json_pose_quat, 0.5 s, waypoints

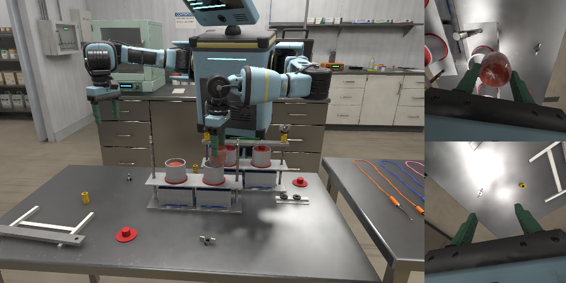R 479 -341 306, 0 0 -100, 98 -18 0, 71. L 469 92 241, -1 1 -100, 100 0 -1, 57. Base. Camera 1275 376 587, -88 -33 -35, -35 94 0
{"right": {"position": [0.479, -0.341, 0.306], "rotation": [0.001, -0.767, -0.642, -0.001], "gripper": 0.071}, "left": {"position": [0.469, 0.092, 0.241], "rotation": [0.004, -0.707, -0.707, 0.000], "gripper": 0.057}, "base": [0.000, 0.000, 0.000]}

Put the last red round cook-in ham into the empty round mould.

{"left": {"position": [0.437, 0.064, 0.231], "rotation": [0.003, -0.707, -0.707, 0.001], "gripper": 0.055}}
